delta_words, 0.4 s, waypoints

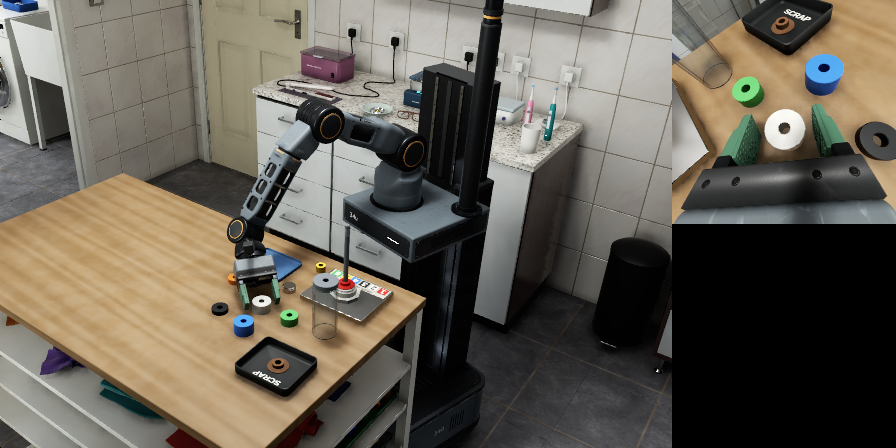R -152 973 1353, 28 50 -82, -95 1 -32, 64. Base. Camera 1001, 1 49 87, 100 -3 0

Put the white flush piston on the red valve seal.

R down 1 near 1 tipaway 0 close 27 B500500500
